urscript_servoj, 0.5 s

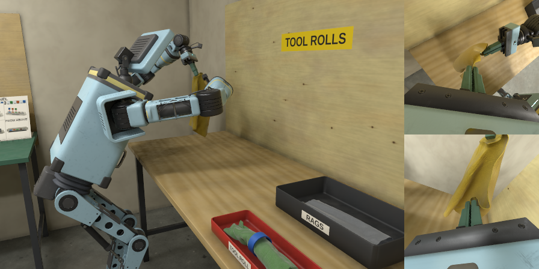R joints 130 34 -90 95 139 -29 -83, 570 36 285, 16 94 -30, 79 6 60, 2. L joints 143 33 -68 76 108 -98 7, 567 149 402, 22 -43 -87, -74 -66 14, 2. Torso joints 347. Base. Camera -194 -1521 501, 41 88 -24, 90 -43 -2
servoj([2.2690, 0.5920, -1.5755, 1.6536, 2.4208, -0.5067, -1.4449]) # right
rq_move(251) # right
servoj([2.4903, 0.5770, -1.1855, 1.3312, 1.8887, -1.7044, 0.1221]) # left
rq_move(249) # left
set_torso([0.347])
set_base([0.000, 0.000, 0.0000])

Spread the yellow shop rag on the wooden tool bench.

servoj([2.4148, 0.6568, -1.6348, 1.6080, 2.4681, -0.6825, -1.1659]) # right
rq_move(255) # right
servoj([2.4221, 0.5795, -1.1395, 1.3356, 1.8537, -1.6597, -0.2071]) # left
rq_move(254) # left
set_base([0.000, 0.000, 0.0003])
